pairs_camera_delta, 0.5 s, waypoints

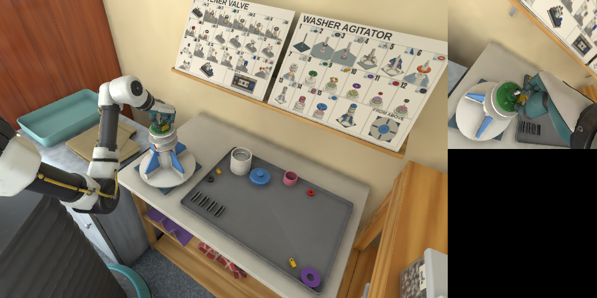R -221 -85 913, -4 73 68, 71 -46 53, 12, tips 15 29 124, 15 67 125, 7 46 62, -10 43 56, -22 42 51. Base. Camera 820, 3 -73 -68

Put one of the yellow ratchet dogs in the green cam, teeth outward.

position x=+0 y=+0 z=+0 rotation rx=+0.0 ry=+0.1 rz=+0.0 grip=+5 thumb thumb_x=+0 thumb_y=-5 thumb_z=+0 index index_x=+0 index_y=+5 index_z=+0 middle middle_x=+0 middle_y=+0 middle_z=+0 ring ring_x=+0 ring_y=-1 ring_z=+0 little little_x=+0 little_y=+0 little_z=+0 | base forward=+0 left=+0 turn_left=+0.0
